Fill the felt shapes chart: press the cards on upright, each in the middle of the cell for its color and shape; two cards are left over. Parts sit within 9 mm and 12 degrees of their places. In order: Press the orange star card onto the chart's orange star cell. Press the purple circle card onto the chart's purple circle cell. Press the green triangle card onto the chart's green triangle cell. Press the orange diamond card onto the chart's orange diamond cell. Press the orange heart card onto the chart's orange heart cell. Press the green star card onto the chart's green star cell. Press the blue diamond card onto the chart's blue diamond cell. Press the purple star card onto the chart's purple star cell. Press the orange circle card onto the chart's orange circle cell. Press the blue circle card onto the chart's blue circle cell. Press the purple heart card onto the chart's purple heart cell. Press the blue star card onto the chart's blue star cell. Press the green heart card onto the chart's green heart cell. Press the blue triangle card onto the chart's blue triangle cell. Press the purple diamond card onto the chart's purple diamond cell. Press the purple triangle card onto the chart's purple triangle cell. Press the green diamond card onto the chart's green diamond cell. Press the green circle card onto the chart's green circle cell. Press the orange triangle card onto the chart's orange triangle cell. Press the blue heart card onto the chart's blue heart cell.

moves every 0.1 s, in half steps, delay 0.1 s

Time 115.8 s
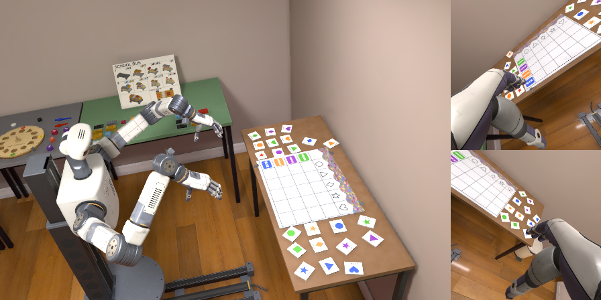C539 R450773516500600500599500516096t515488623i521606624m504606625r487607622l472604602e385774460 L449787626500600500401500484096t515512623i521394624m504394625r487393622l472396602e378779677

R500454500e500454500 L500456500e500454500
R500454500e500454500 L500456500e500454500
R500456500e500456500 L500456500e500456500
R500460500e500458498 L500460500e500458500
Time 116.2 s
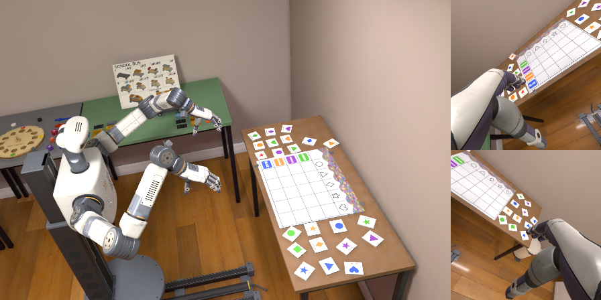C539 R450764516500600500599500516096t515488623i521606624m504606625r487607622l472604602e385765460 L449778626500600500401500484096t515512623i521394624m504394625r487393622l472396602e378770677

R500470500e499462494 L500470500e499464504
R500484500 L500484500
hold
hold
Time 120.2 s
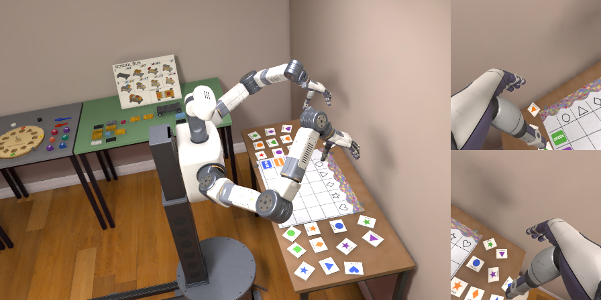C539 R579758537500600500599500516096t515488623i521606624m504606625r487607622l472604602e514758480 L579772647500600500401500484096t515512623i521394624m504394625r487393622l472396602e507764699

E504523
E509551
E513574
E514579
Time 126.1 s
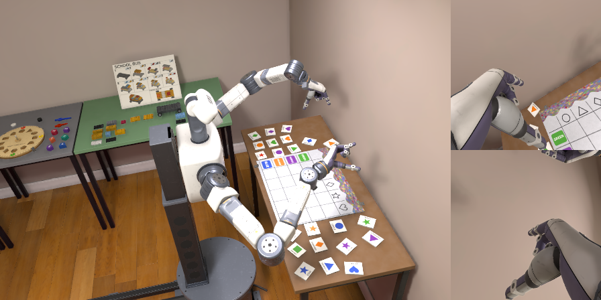C539 R601783557599511492511465593072t515488623i515606624m506543575r490540566l479539560e508803471 L579772647500600500401500484072t515512623i515394624m506457575r490460566l479461560e507764699

R454662469566536597500
R439652472559540591500
R430638476551542585500
R423624477542544577500
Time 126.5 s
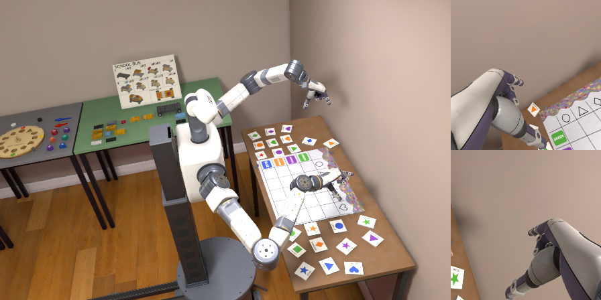C539 R591816551569572490560452564072t515488623i515606624m506543575r490540566l479539560e503808469 L579772647500600500401500484072t515512623i515394624m506457575r490460566l479461560e507764699

R418608480532542569500
R418592482525540561500
R424576483519536553500
R432562485514532546500
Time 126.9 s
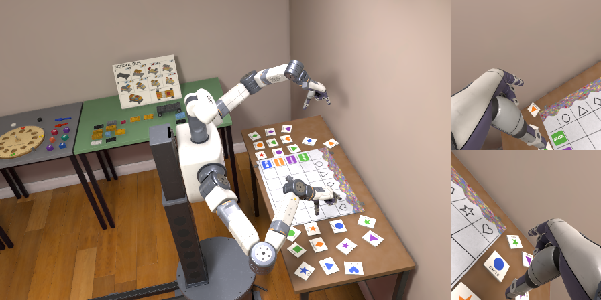C539 R573838547528596496591475534072t515488623i515606624m506543575r490540566l479539560e500811468 L579772647500600500401500484072t515512623i515394624m506457575r490460566l479461560e507764699

R440548486510528537500
R451536489506522530500
R463526492503516521500
R477516495501510513500
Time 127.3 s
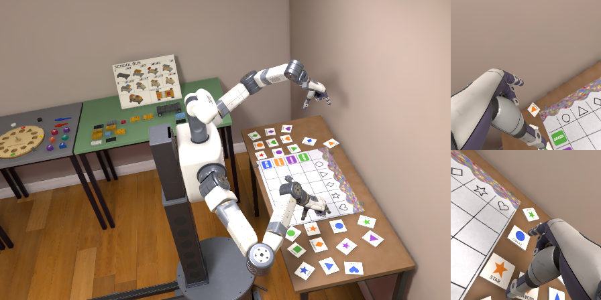C539 R561847545504600499599497516072t515488623i515606624m506543575r490540566l479539560e498811467 L579772647500600500401500484072t515512623i515394624m506457575r490460566l479461560e507764699

R488508497501506506500
hold
hold
Rt500501500i500499500 L500502500t500499500i500501500
R500510500t500512502i500489502 L493514505t500488502i500511502
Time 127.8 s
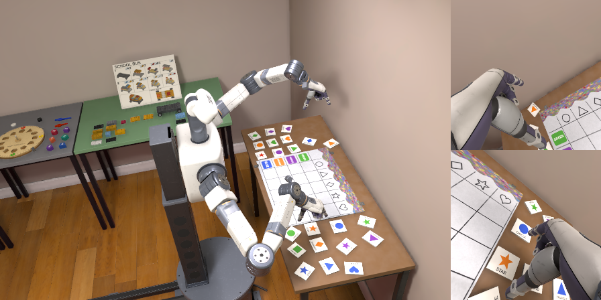C539 R559848545499600500599501512072t515488623i515606624m506543575r490540566l479539560e498812467 L579772647500600500401500484072t515512623i515394624m506457575r490460566l479461560e507764699

R500522500500498500500t500512501i500487501 L485530513t500488501i500513501
R500538500t500513499i500487498 L474552523t500487499i500513498
R500548500t500506499i500495500 L467570529t500494499i500505500
R500554500t500503499i500498498 L459590538t500497499i500503498
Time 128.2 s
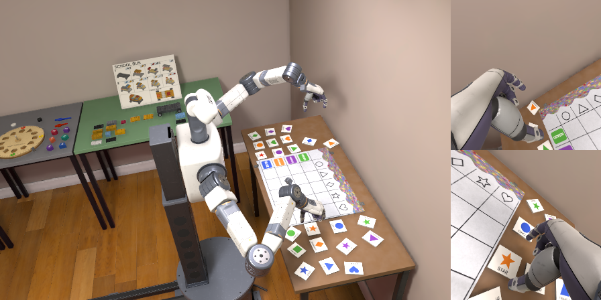C539 R559852544499600500599501513051t515501624i515591625m506543575r490540566l479539560e497813467 L576777649500600500401500484051t515499624i515409625m506457575r490460566l479461560e505767703

R500550502t500503500i500497500m500500499 L454598541t500497500i500503500m500500499
R500540502t500503501m500500498r500500498l500500498 L452604542500502502500t500497501m500500498r500500499l500500498e440556564
R498526500t500500499i500500499m501500500r499500500l499500500 L452602542t500500499i500499499m500500499r499500500l500499500e438550558
R500512500500500500500t499499499m500500501r500500501l500500501 L452602542t499501499m500500501r500500501e435548553
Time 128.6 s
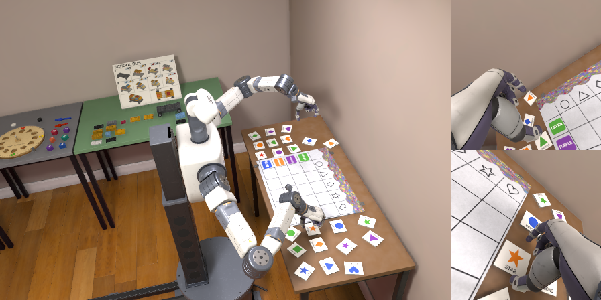C539 R559862545499600500599501513045t515506624i515587624m506544574r490540565l479539559e495816467 L568796656500600500401500484045t515494624i515413624m506457574r490460566l479461559e496778714

Rt500499498m500500501r500500501l500500501 L452602542m500500501r500500501l500500501e432544548
Rt498500499 L450602542t498500499
L450602542
Rt498500500 L452602542500502500500t498500499
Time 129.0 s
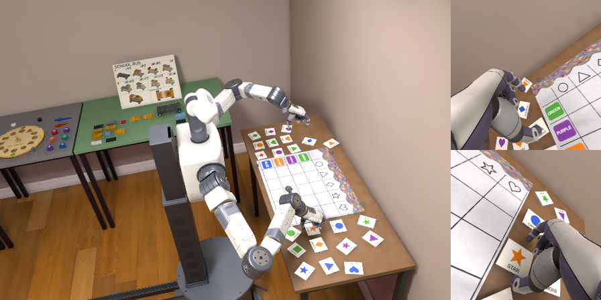C539 R559863545499600500599501513046t515505622i516588623m506543574r490540566l479539560e495816467 L558816665499600500401499485046t514495623i515411623m506457574r490460566l478461560e482787724

L452602542t499500500
Rt499500500 L452604542
L452600540
L452602542
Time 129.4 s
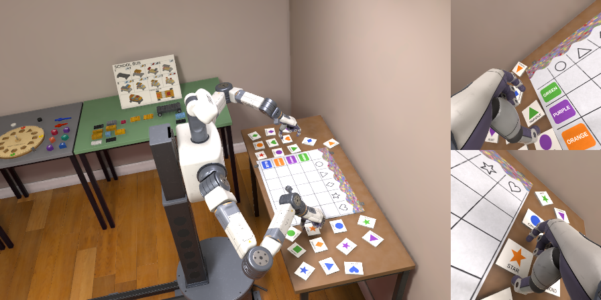C539 R559863545499600500599501513046t513505622i516588623m506543574r490540566l479539560e495816467 L548836673500600500401500486046t513495622i515411623m506457574r490460566l478461560e467794730

L452600542
L456588539
L462572530
L473554521
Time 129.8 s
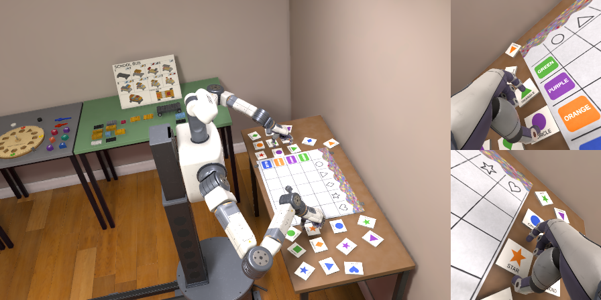C539 R559863545499600500599501513045t512505622i516588623m506543574r490540566l479539560e495816467 L539855681499600500401499485046t513495622i515411623m506457574r490460566l478461560e453797733

L482540514
L492522508
hold
L500500500500502500500
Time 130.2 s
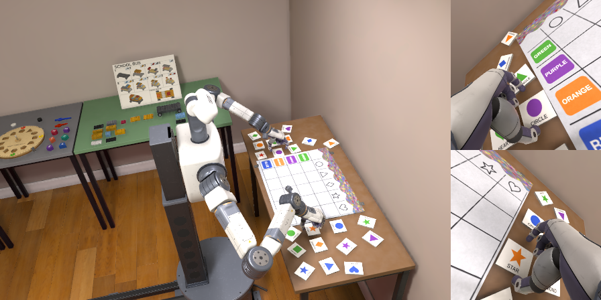C539 R559863545499600500599501513045t512505622i516588623m506543574r490540566l479539560e495816467 L535863684499600500401499486046t513495622i515411623m506457574r490460566l478461560e448797734

hold
hold
hold
R500516500 L500516498
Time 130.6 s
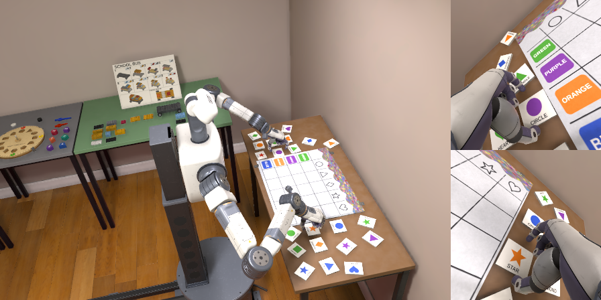C539 R559863545499600500599501513045t512505622i516588623m506543574r490540566l479539560e495816467 L535863684499600500401499486046t513495622i515411623m506457574r490460566l478461560e448797734

R500530500 L500530498
R498532500 L498532498
R500520500 L500520500
R498510500 L500510502t501500500
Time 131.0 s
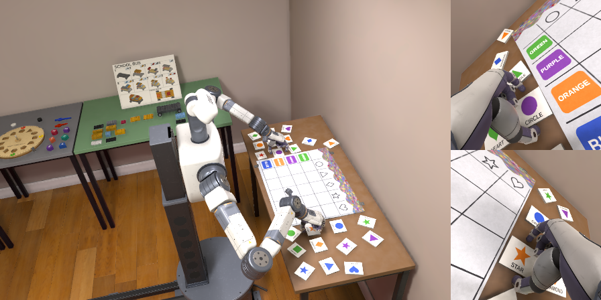C539 R559867545500600500599500513045t512505622i515588622m506543574r490540566l479539560e494818468 L535868684500600500401500486046t512495622i515411623m506457574r490460566l478461560e449798734

Rt502500500 L500510502t502500500
R500510500 Li499500500
Ri499500501 Lt502500500
Li499501501
L500512502500498502500t503497495i500506493
Rt502499500 L500516502t502496493
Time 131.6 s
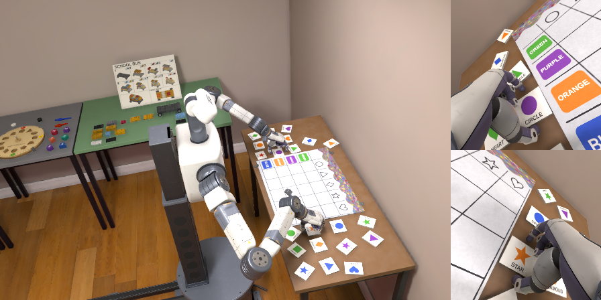C539 R559867545500600500599500513045t513506622i515588623m506543574r490540566l479539560e494818468 L535868684500600500401500487046t513494622i515411623m506457574r490460566l478461560e449799734

L502518500t502495491i500505492
Ri500501500 L504520499t501494492i500503493e506502499
Rt503500500 L502518498t501496499i500501500e506500499
Lt500497500i500502500m500500498r500500498l501500498
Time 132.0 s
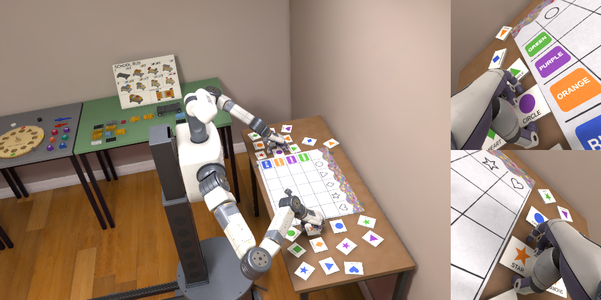C539 R559867545500600500599500513045t513505622i515588623m506543574r490540566l479539560e494818468 L535870684499600500401499486037t515489612i515418612m506457574r490460566l478461560e450799733

Rt503500500 Lt501498500i501502499
Rt503500500 Lm500500497r500500498l500500498
L502508500r500499498
Rt502501500 L502504500
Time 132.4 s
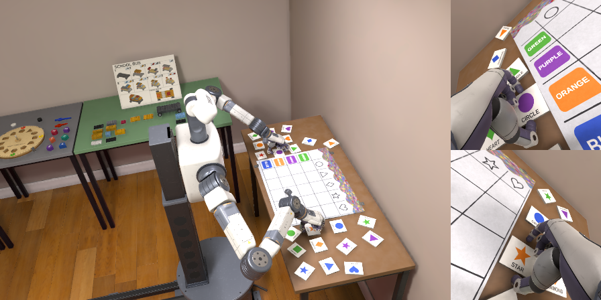C539 R558867545500600500599500513045t514506622i515588623m506543574r490540566l479539560e494818468 L535870684499600500401499486035t514488611i515419611m506457572r490460564l479461558e450799733

Rt501501500 L502500500
Rt501502500i500501500 L502492500
Rt499502500 L502484498i500502500l501499499
L502478498
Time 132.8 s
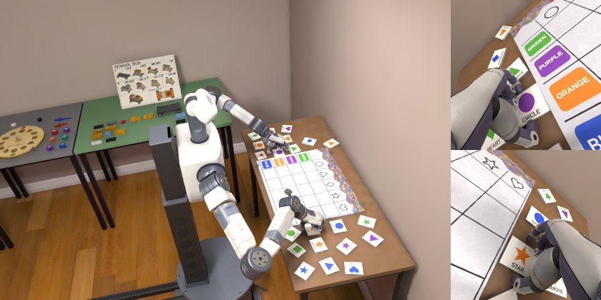C539 R559867545500600500599500513045t514506622i515588623m506543574r490540566l479539560e494818468 L535870684499600500401499486035t515488611i516419611m506457571r490459563l478461557e450799733

Rt498502500 L500480498
Ri500501500 Lt500499500
Lt500500499i500499500m500500503r500501503l500501503
Lt500499500i500500499m500500502r500501502l500501502
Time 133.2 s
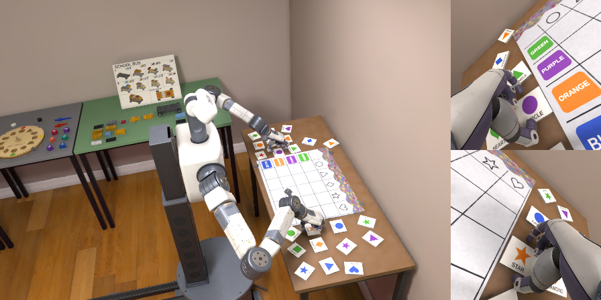C539 R558867545500600500599500513044t514507622i515589623m506543574r490540566l479539560e494818468 L535866684499600500401499486032t515486611i516421611m506457571r490459563l479460557e449798734

Lt500500498i500499499m500500503r500500502l500500502
Rt500501498i500497495 L502500500t500502503i499495507r500500501l500500501
R500514498t501503493i500495492 L502496500t500507509i500494512
R500516498i500495492 L504492501500498500500t500507511
R502518498t501504492i500496493 L504492501500496500500i500496505
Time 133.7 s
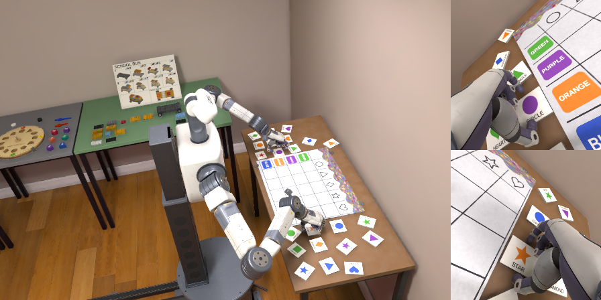C539 R558868545499600500599501513041t514508619i515585618m506543574r490540566l479539560e494818468 L535866684499600500401499486038t515489614i515415618m506457574r490460566l479461560e449797734

R500518500t501504495i500498498 L504492501500496500500
R500516500t501502500i500498500m500500499r500500499l500500499 L502496500500496500500
Rt501502500i500498499m500500498r500500498l500500498 Lt500501500
R502510500m500500497 Lt500502500
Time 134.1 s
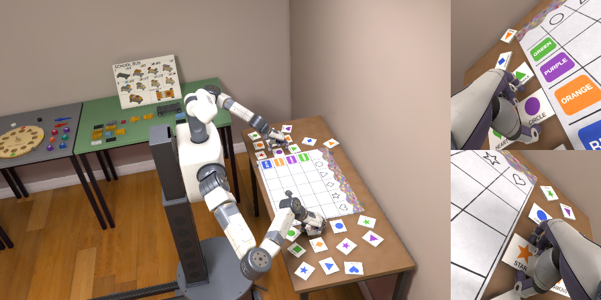C539 R558870544499600500599501513035t514512612i515581612m506544574r490540566l478539560e494819468 L535865684499600500401499483044t515493622i515411623m506457574r490460566l479461560e450797734

Rr500501498l501500498
R502506500
R500504500 Lt499500500
R500502500
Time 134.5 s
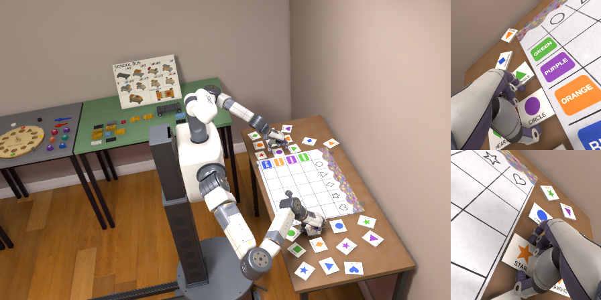C539 R558870545499600500599501513035t514512611i515580611m506544571r490541563l479539557e494819468 L535865684499600500401499483046t515495622i515411623m506457574r490460566l479461560e450797734

hold
Lt499500500
hold
hold
R502496500
